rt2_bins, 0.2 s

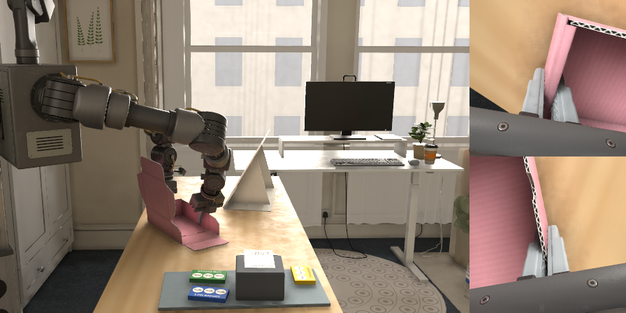R 562 -109 27, 4 50 -86, 100 -6 1, 3. L 505 44 34, 1 0 -100, -6 -100 0, 10. Base. Camera -329 -1518 603, 58 79 -20, 80 -59 0

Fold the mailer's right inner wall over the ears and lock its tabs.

0 128 128 128 128 128 128 246 128 128 124 128 128 128 240 128 128 128
